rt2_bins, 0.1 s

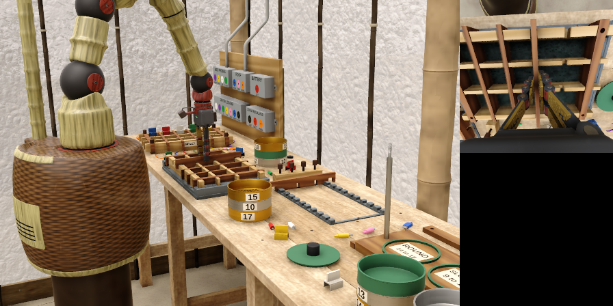R 543 45 81, 0 -1 -100, 38 92 -1, 9. Base. Camera -814 -1468 605, 68 69 -25, 71 -71 -3

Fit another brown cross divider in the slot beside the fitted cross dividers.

0 128 128 122 128 128 128 255 128 128 128
